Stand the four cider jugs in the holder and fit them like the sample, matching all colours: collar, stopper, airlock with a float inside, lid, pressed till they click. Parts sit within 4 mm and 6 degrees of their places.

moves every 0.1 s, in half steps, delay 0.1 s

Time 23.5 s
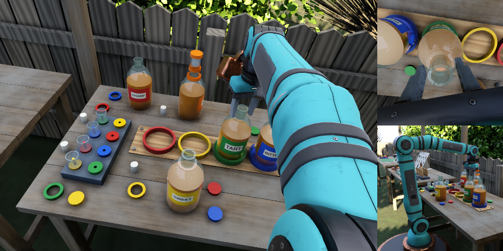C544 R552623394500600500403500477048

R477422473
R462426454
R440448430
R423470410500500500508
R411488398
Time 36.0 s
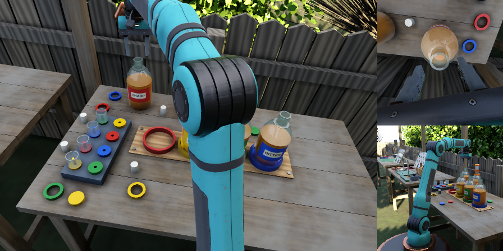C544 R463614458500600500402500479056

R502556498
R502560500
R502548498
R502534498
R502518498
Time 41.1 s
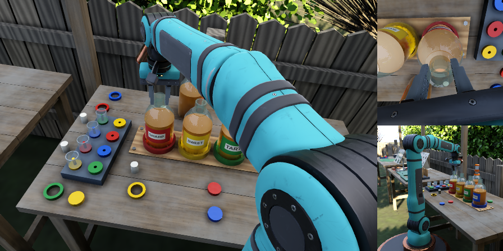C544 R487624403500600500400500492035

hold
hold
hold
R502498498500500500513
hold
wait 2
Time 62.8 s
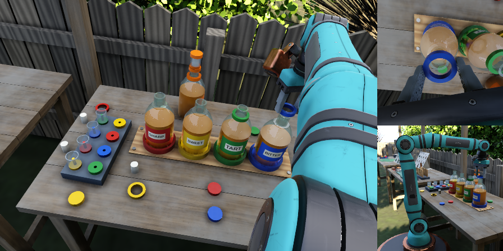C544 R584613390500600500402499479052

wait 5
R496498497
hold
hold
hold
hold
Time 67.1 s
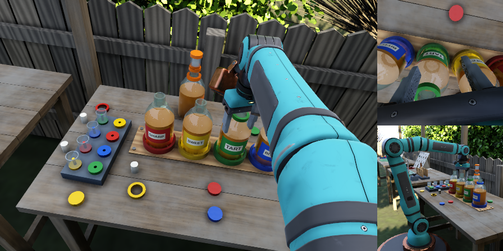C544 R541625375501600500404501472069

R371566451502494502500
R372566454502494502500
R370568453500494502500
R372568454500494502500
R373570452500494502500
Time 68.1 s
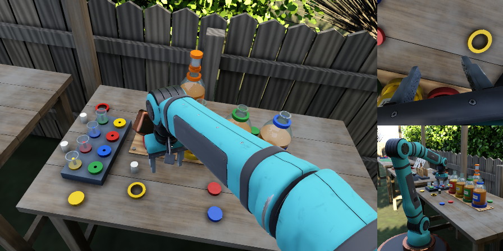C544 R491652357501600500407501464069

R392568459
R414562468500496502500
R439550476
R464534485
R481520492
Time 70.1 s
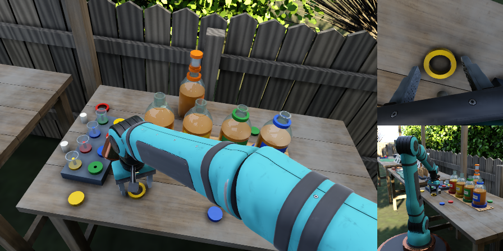C544 R474670351500600500408500462069

hold
hold
R500498498500500500479
hold
hold
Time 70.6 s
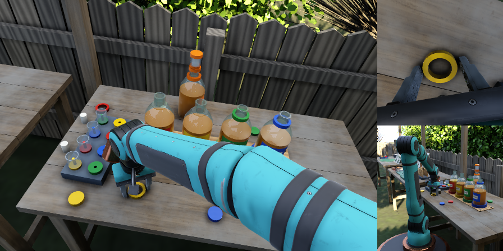C544 R474672351500600500408500462053

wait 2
R500498498502500502493
R502498498502500502504
hold
R502498500500500500500
R500498500
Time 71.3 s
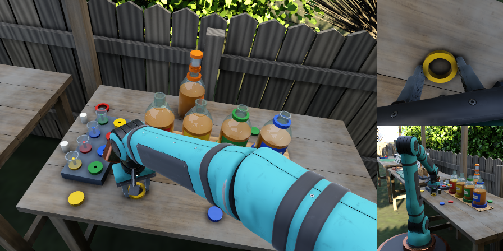C544 R474671351500600500408500462053

hold
hold
hold
R504486501
R507472505
R517446515
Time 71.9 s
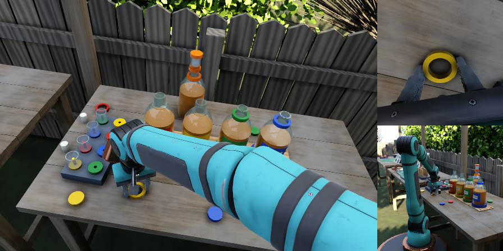C544 R474671351500600500408500462053

R529424528
R544406545
R556394557
R567388567
R570386570
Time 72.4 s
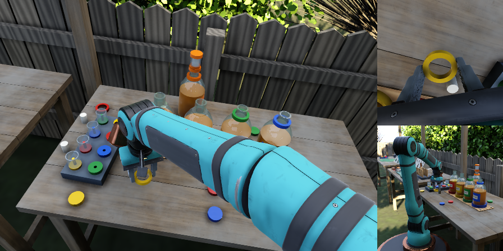C544 R481655359499600500408499462053

R572386573
R572386573
R574386573
R573386575
R573388575
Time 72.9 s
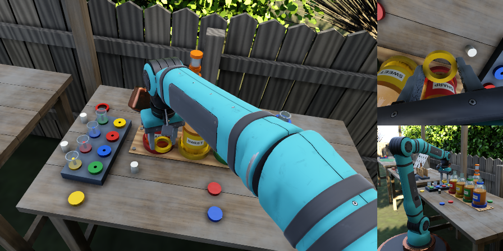C544 R494635372499600500408499462053

R573390575
R577402580
R582420583
R580448582
R575474575
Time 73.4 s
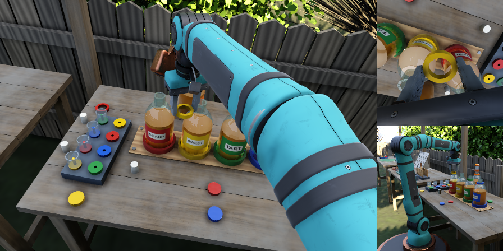C544 R510614389499600500408499462053

R558496558
R541506540
R522508522
hold
hold
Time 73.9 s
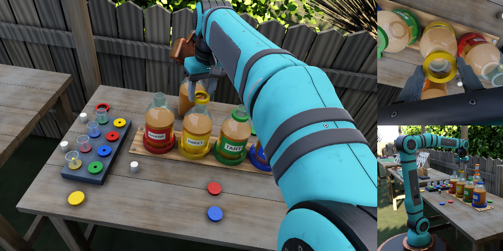C544 R519613398500600500408500462053

hold
R500498498
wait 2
R501506496
R501512496
R501518496
R500520498
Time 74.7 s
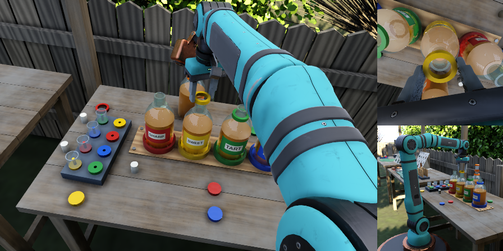C544 R520615399500600500408500462053

R500526498
R500534498
R500540498
R500540498
R500532498
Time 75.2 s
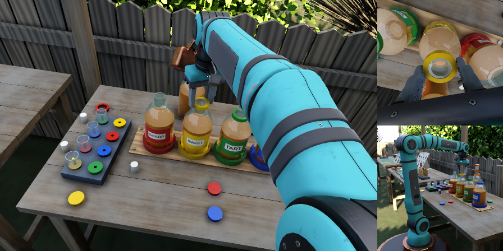C544 R520620399500600500408500462053

R500522498
R500512498
hold
hold
hold
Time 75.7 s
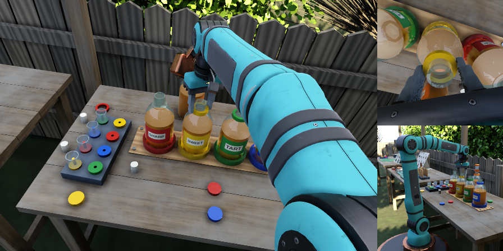C544 R520625398500600500408500462053

R500500498500500500513
hold
hold
hold
R500490498
R500476498
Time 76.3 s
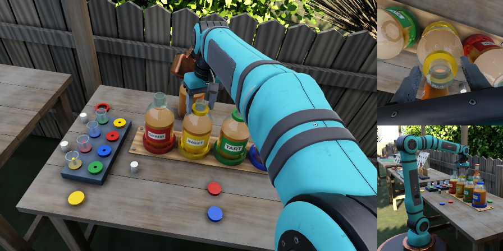C544 R520625398500600500408500462066

R493458503
R480440508
R458432519
R431440532
R404454545
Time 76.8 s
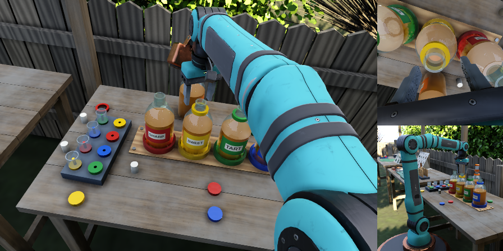C544 R514615401500600500408500462066

R384472556
R372494562
R369512561
R370534561500500502503
R377554558
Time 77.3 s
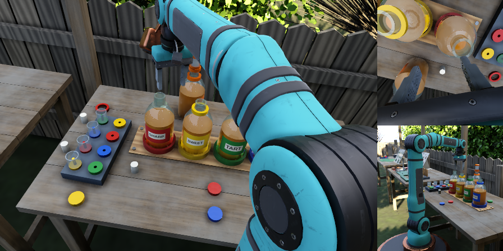C544 R493614412501600500408500462068

R381570557
R384580556
R384584554
R384584554502500500500
R386586554
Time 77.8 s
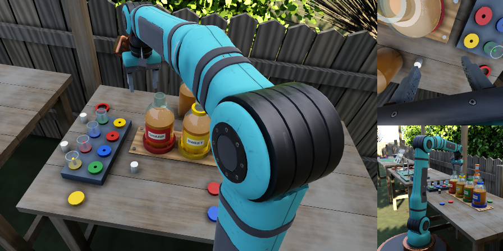C544 R468629424500600499408500462069

R386586554
R386586556
R386586554
R386586554
R388584554
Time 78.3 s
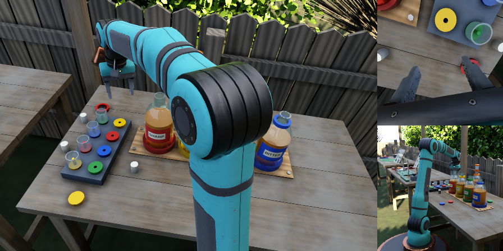C544 R445647435501600500408501462069

R393584551
R404580547
R424570537
R449556525
R471536515
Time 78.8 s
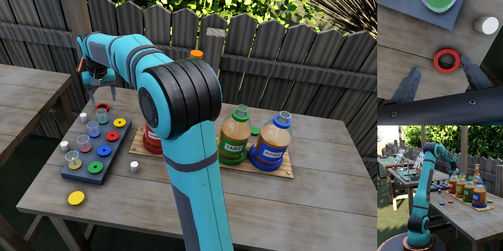C544 R427662444501600500408501462069

R485518505
hold
R498500500
hold
hold
R502516498
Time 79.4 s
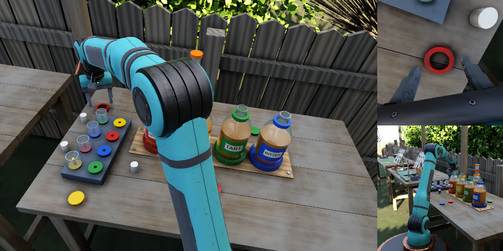C544 R425665445500600500408500462069

R502534498
R502542498
R502534498
R502518498
hold
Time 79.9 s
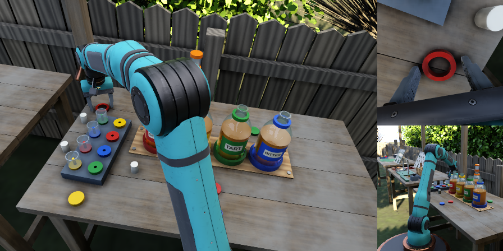C544 R425671445500600500408500462069

hold
R502498498500500500479
hold
hold
hold
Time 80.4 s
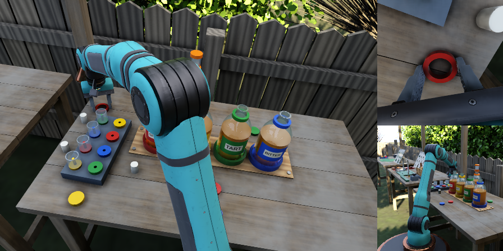C544 R425672445500600500408500462052

hold
R500498500500500502495
hold
hold
R502498498
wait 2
R505486497
R509474494
R521450486
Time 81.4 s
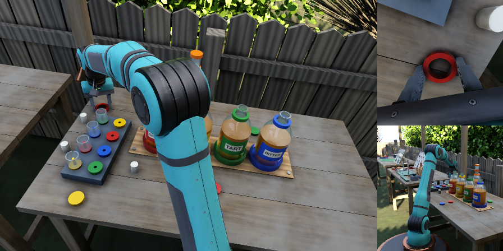C544 R425671445500600500408500462051

R537430474
R556414462
R572404451
R584400444
R589398439
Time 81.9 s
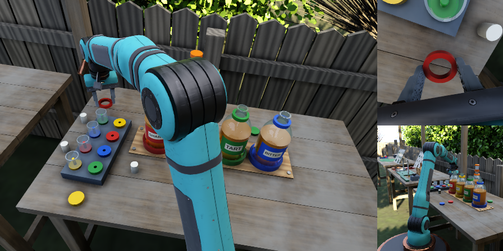C544 R434657439499600500408499462051

R591400438
R591400438
R593400438
R593400438
R591400436
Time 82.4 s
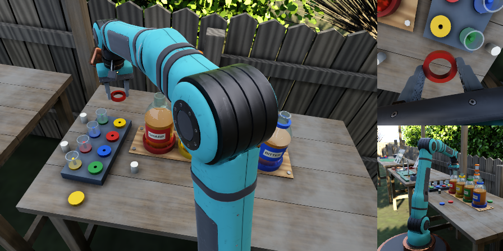C544 R451638427499600500408499462051

R591400436500500498500
R591400438
R593404436
R596416435
R598430433
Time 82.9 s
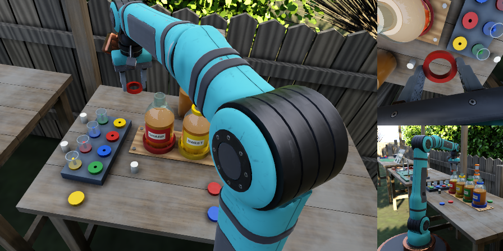C544 R469619415500600500408500462051

R594454434
R584476443
R565496455
R544506470
R524508482
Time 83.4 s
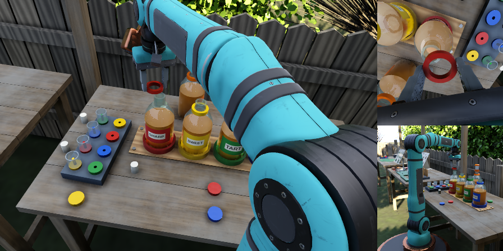C544 R485613404500600500408500462051

hold
R505500495
hold
hold
hold
R500506498
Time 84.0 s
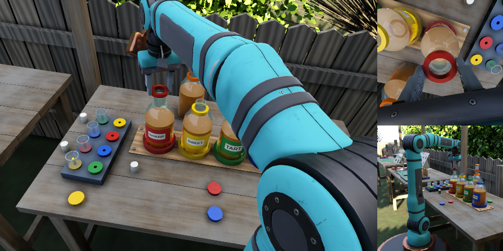C544 R487614403500600500408500462051

R500512500
R500518500
R502520500
R502526498
R502532498
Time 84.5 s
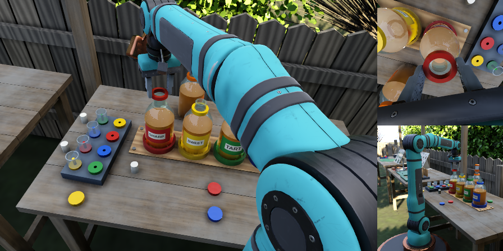C544 R487616403500600500408500462052

R500546498
R500548498
R500532498
R500520498
hold
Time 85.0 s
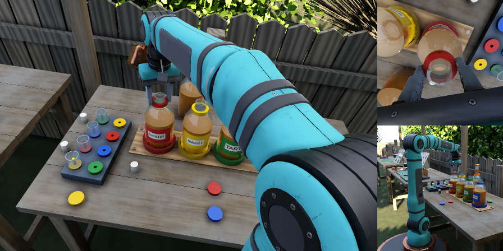C544 R487624403500600500408500462051

R500504498
hold
hold
R500498498500500500514
hold
hold
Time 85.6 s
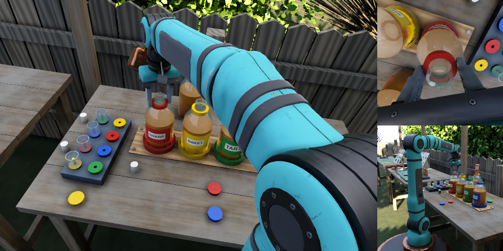C544 R487625403500600500408500462065

R502498498
R502496498
R502486498
R498470498
R488448498
R474432497500496500500
R448430494500494500500
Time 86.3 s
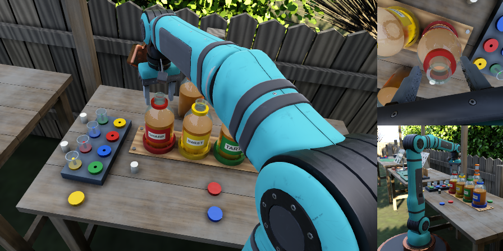C544 R486621403500600500408500462065

R424440492500490500489
R407474489500488500500
R401514487500488500500
R407560489500488502500
R414592490500490502500
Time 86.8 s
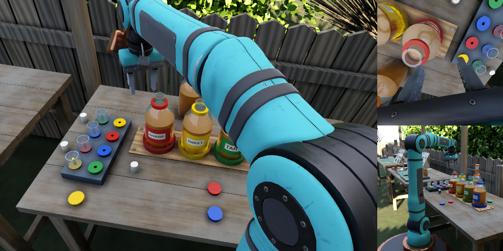C544 R471614402501600500410501456054

R422614492500490502500
R427622490500492502500
R430626491500492500500
R432626491500492500500
R438620492500492500500
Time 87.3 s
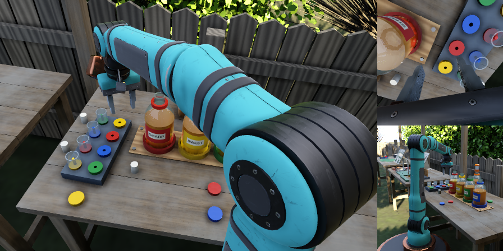C544 R456637400500600500413500450054

R449610492500492502500
R463586493
R476562496
R488534498
hold
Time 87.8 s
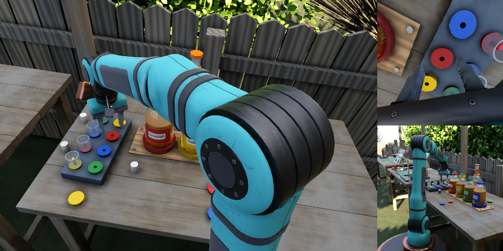C544 R447656399500600500415500447054

hold
hold
hold
R502518498
R502536498
R502542498
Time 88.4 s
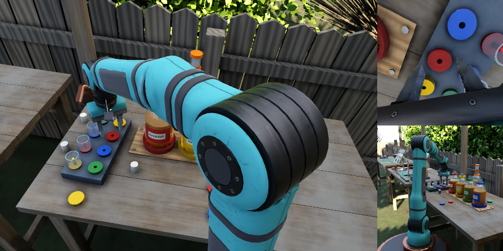C544 R446658399500600500415500447054

R502534498
R502520498
hold
hold
R500498498502500500476
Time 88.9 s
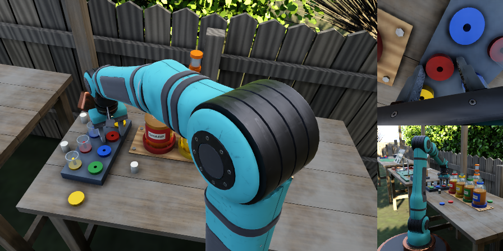C544 R446664399500600499415500447054

hold
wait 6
R502496498
hold
hold
R502484500
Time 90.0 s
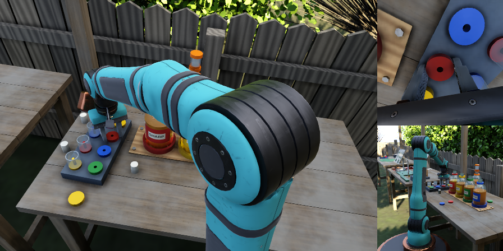C544 R446664399500600500415500447043

R504470501
R508444500
R514420499
R528398501
R542384502
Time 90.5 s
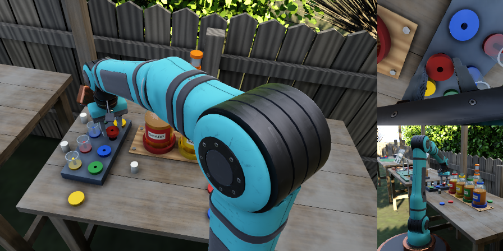C544 R448654399500600500415500447043

R558378505
R570378505
R578378507
R582378505
R582380505
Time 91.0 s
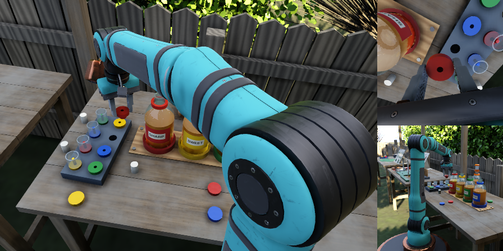C544 R461630401499600500415500447043

R584382506
R590392507
R595406506
R595434506
R587460504
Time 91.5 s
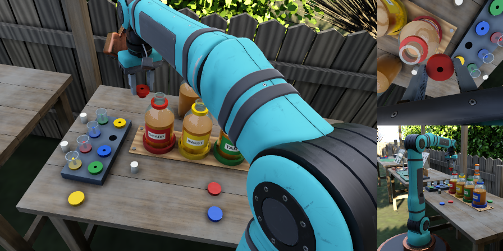C544 R478611402499600500415499447043

R568484505
R548498503
R526504501
hold
hold
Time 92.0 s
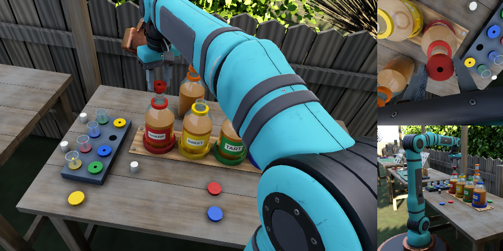C544 R487610403500600500415500447043

R502498498
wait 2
R500506498
R500514498
R500518498
R500516498
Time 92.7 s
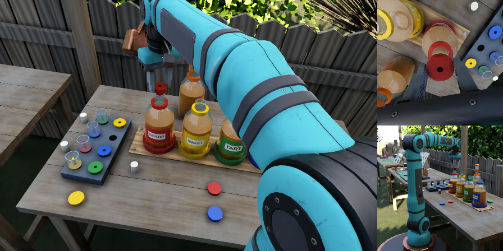C544 R487612403500600500415500447043

R500512498
R500510498
R502510498
R502508498
R502506498
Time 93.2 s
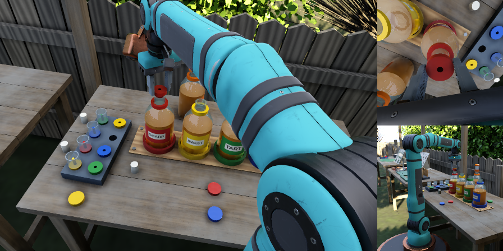C544 R487614403500600500415500447043

hold
hold
R500498498
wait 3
R500508498
R500520498
R500526500
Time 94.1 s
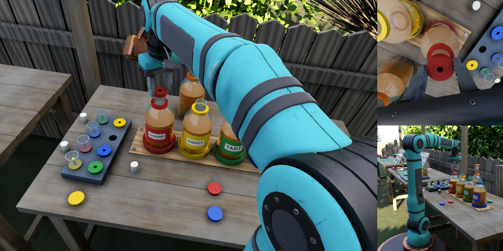C544 R487615403500600500415500447043

R500524500
R500522500
hold
hold
hold
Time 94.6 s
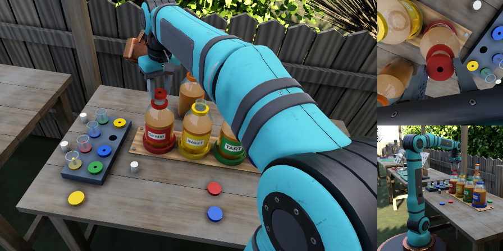C544 R487617403500600501415500447043

R500506498
R500496498
R500492498
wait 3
R500496498
hold
hold
R500496498
R500496498500500500513
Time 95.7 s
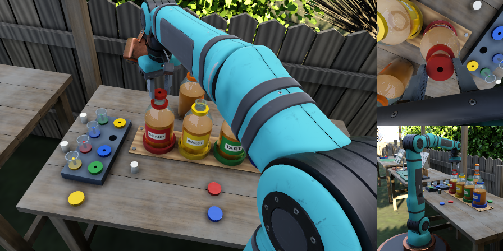C544 R487617403500600500415500447043

hold
hold
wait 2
R500490498
R496478499
R483464505
